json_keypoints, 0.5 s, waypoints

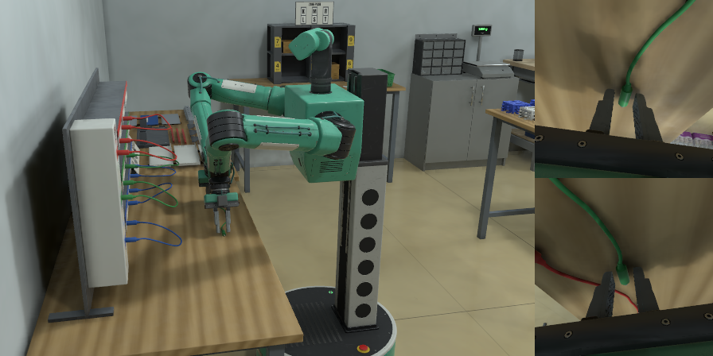R 435 -147 21, 0 -42 -91, 100 0 0, 24. L 432 172 20, 0 40 -92, -100 -2 -1, 24. Base. Camera 623 1912 822, -18 -92 -33, -98 19 0
{"right": {"points": [434.4, -96.9, 129.7, 413.1, -147.3, 20.7, 456.6, -147.1, 20.7]}, "left": {"points": [432.6, 124.6, 130.0, 410.6, 171.7, 19.6, 454.2, 172.4, 19.9]}, "base": [0.0, 0.0, 0.000]}

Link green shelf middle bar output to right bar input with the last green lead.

{"right": {"points": [433.6, -97.3, 122.7, 412.6, -147.7, 13.7, 456.2, -147.2, 13.7]}, "left": {"points": [431.0, 124.1, 122.6, 409.7, 171.4, 12.2, 453.3, 172.0, 12.7]}}
